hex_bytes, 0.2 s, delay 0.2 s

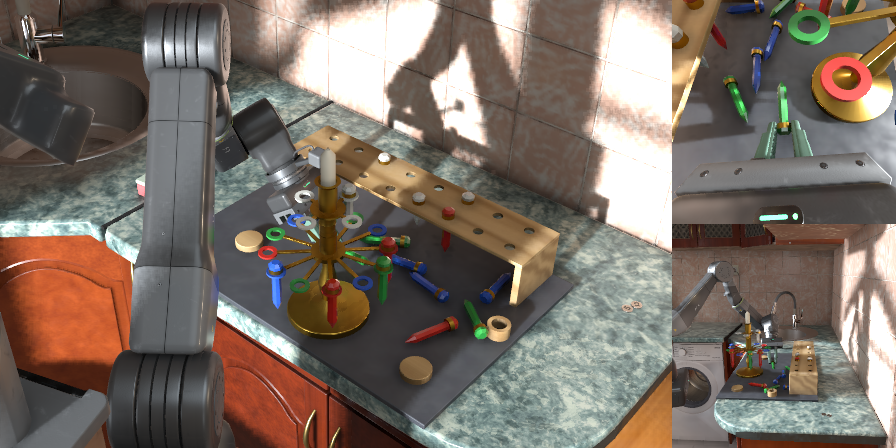R -10 956 1224, 50 81 -31, -53 0 -85, 20. Base. Camera 996, 0 60 80, 100 0 0

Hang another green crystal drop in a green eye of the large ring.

8C781769182E544780FFF800800800
